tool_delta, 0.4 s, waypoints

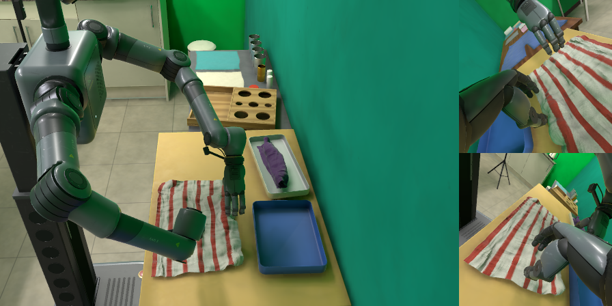R -112 994 871, 0 100 -1, -3 1 100, 49, tips 17 14 124, 27 80 125, 6 80 125, -16 80 121. L 11 993 1038, 0 100 -1, -9 1 100, 50, tips 17 -13 124, 27 -80 125, 6 -80 125, -16 -80 121. Base. Camera 1077, 0 60 80, 100 -1 0

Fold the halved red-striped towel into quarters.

R546598511500500500499t500499501i500500501m500500500r500500500 L518501533500500501501t500500500i500500500r500500500 B500500500
